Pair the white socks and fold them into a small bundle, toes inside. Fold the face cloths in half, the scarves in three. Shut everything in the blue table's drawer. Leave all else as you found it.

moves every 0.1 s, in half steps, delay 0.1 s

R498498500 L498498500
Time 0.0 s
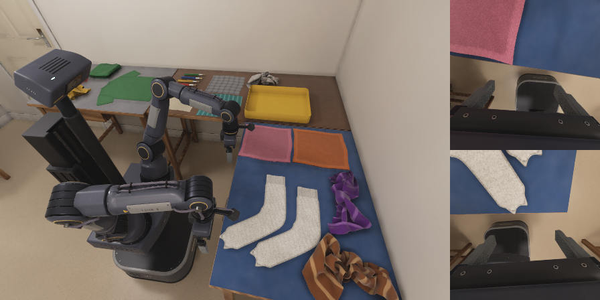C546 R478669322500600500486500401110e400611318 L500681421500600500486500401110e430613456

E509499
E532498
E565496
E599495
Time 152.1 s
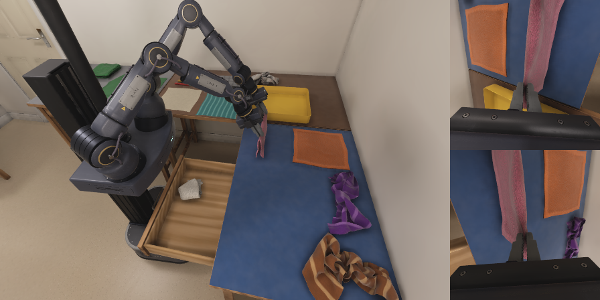C546 R534664429551585488583448480006e440570424 L544663470551585488417552519006e463556494

hold
hold
hold
hold
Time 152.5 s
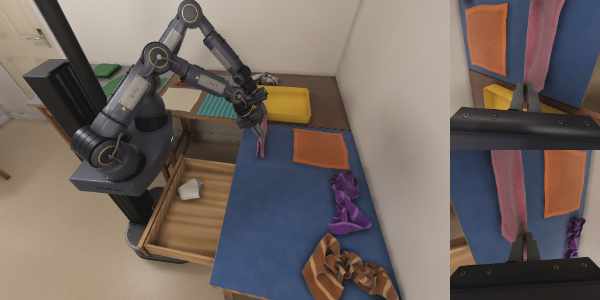C546 R534664429551585488583448480006e440570424 L544663470551585488417552519006e463556494

hold
hold
hold
hold
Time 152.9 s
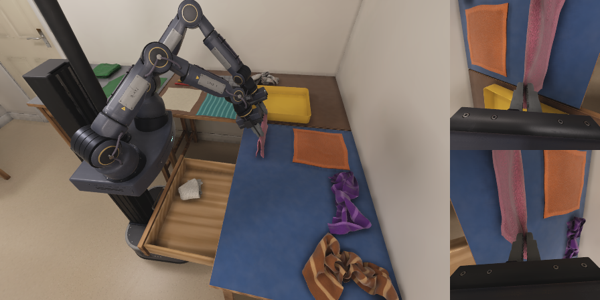C546 R534664429551585488583448480006e440570424 L544663470551585488417552519006e463556494

hold
hold
hold
hold
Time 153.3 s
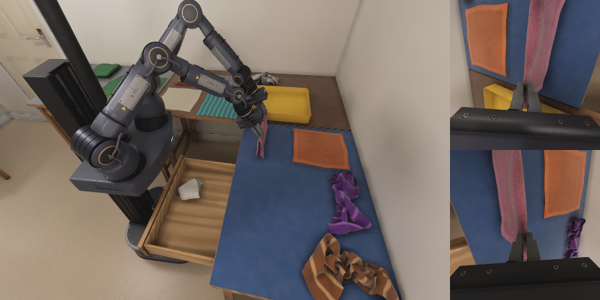C546 R534664429551585488583448480006e440570424 L544663470551585488417552519006e463556494

hold
hold
hold
hold
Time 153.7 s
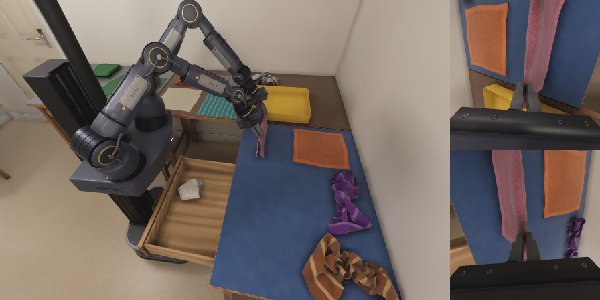C546 R534664429551585488583448480006e440570424 L544663470551585488417552519006e463556494

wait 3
Le502506512
Le501510520
Le500512526
R497498496 L495498497e499512524
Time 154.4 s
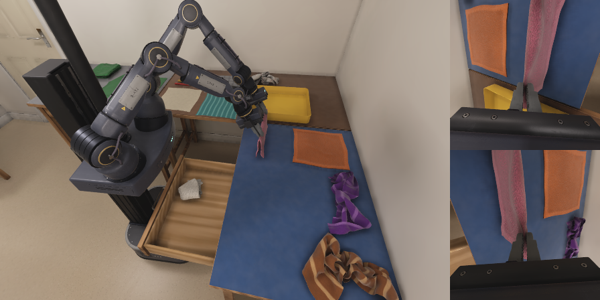C546 R534664429551585488583448480006e440570424 L544663470551585488417552519006e463557497

R494494489 L495496491e499506510
R493492479500498500500 L491492481e501496492
R490490469 L487488467e501488476
R486488458 L482486458e499484466
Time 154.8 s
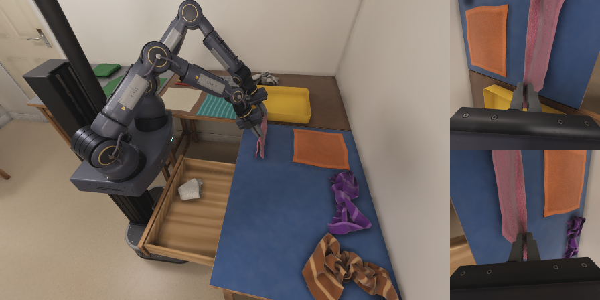C546 R533663427551585488583448481006e440567422 L543663467551585488417552519006e463556496

R483486448 L478486446502498500500e498480456
R479482438 L475484439e497478448
R477486435500498500500 L473486437e494480444
R475490435 L471490437
